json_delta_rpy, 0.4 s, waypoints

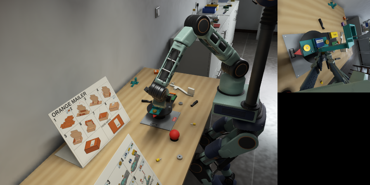R 358 200 114, 13 -70 -70, 0 -71 71, 12. Base. Camera -34 1289 865, 39 -77 -50, -90 -43 -4

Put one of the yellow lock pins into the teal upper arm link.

{"arm": {"position": {"x": 1.8, "y": 0.1, "z": 0.9}, "rotation": {"roll": -0.5, "pitch": -0.1, "yaw": 0.5}, "grip": 0.17}, "base": {"forward": 0.0, "left": 0.1, "turn_left": 0.0}}
